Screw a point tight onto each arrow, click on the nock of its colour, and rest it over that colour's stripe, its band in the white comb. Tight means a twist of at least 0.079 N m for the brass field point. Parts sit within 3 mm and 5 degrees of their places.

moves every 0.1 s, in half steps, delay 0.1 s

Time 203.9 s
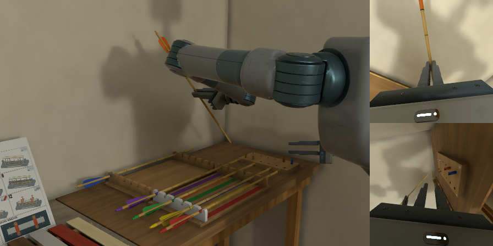C513 R612618652410512541496593464024e685625541 L512556651430506571555440558007e500515551

L698418580478548560500e610428555
L703434580477548556500e611432548
L704450578475548553500e610442542
L697466572475546548500e606448534
L671488560476540541500e591464526
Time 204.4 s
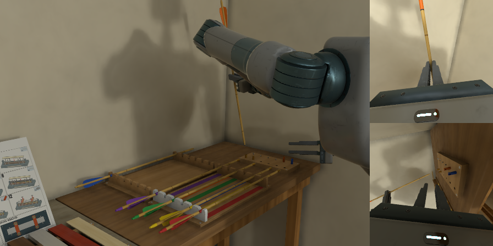C513 R612618652410512541496593464024e685625541 L553541668457495590589479541007e522500562

L638508548479534530500e573484522
L591530531485524519500e548504516
L550544515491514509500e528528515
L521546505e507536510
L506538499e495542507
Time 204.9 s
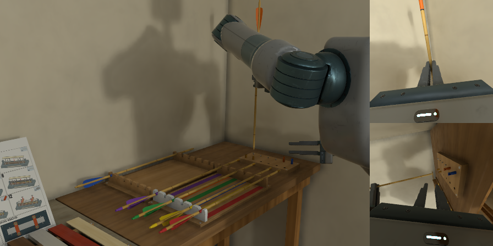C513 R612618652410512541496593464024e685625541 L576545676476500597597500524007e537497566

L501522497500502500500e489540505
L498512496e486534503
L498504496e489522501
Le494514501
hold
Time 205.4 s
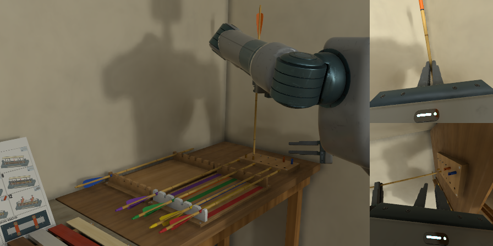C513 R612618652410512541496593464024e685625541 L577550676477500597597500523007e535503567

hold
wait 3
L497496495
L496496496
hold
hold
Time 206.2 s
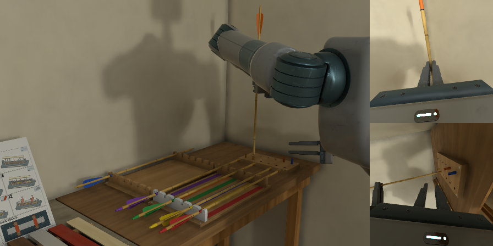C513 R612618652410512541496593464024e685625541 L577550676477500597597500523007e534504567

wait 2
L499500498
L499506498
L499512498
L498516496
L498518496
L498514496
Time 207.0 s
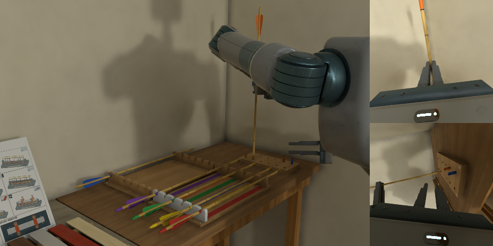C513 R612618652410512541496593464024e685625541 L576551677477500597597500523007e534505568

hold
hold
hold
R501498497509498496500 L500502496
R503498496524496490500 L500508496
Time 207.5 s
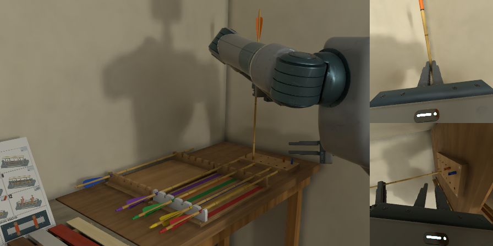C513 R612618652410512541496593464024e685625541 L576553677477500597597500523007e535507568

R506498495549494478500 L501512497500502500500
R508496494573490468500 L499508498500506500500
R512496492597488456500 L501506497500520500500
R513494491612484451500 L502506499500532500500e442512482
R513496491619484448500 L502506499500540500500e420522473
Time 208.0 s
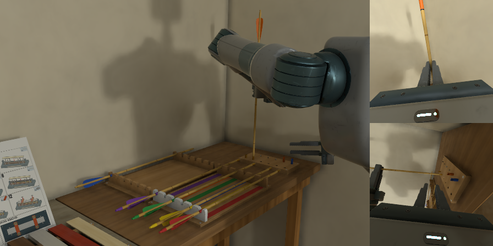C513 R613618651410512541510599492024e688625540 L577554677479500598598500521007e533507568

R512496492617484449500 L503506496500540500500
R510496493602486454500 L503506496500530500500
R510496493581490464500 L502504495500520500500
R506498495551494477500 L503492496
R504498496528496488500 L500478496
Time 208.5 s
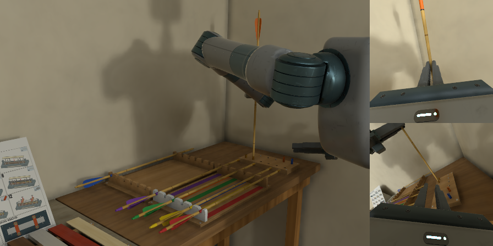C513 R616618650410512541539563567024e694624540 L577554677503500600600499497007e520509563

R501498497 L496456496500498500500
L485438487500494496500
R498498496502500499500 L459436467502478486500
L425442443502458472500e485474487
L376456412497430454500e480488487
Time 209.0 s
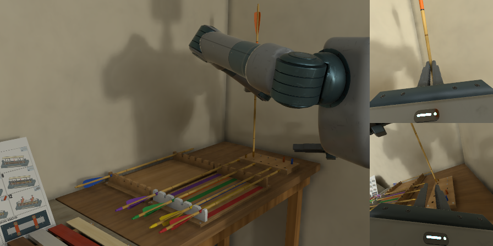C513 R617618650409512541541552575024e695624540 L576548676502500600600499498007e518504561

R499496498 L337470382491406437500e476480483
R500494496504498498500 L313494356481394425500e467486478
R497490490511496495500 L306516339470390417500e446496467
R496480478530490488500 L317544334457396414500e427512456
R491466464553480480500 L332566333449406411500e410530444
